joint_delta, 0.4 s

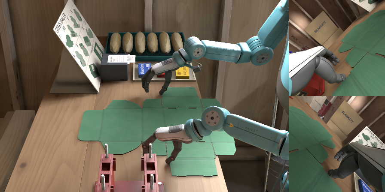R joints 20 17 -17 95 13 -51 10, 569 -203 23, 28 5 -96, 94 17 28, 43, tips 16 18 125, 21 76 125, 4 77 125. L joints 30 37 -42 96 13 -46 40, 566 218 23, 28 -5 -96, -95 15 -28, 44, tips 15 -18 124, 21 -76 125, 4 -76 125. Torso joints 353. Base. Camera 618 1201 772, -1 -88 -48, -100 1 0

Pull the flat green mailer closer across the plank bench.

R497500499493499505499511t499488500i500500500m500499500 L496499499496497503501511t500511501i500500500m499500500 B464500500
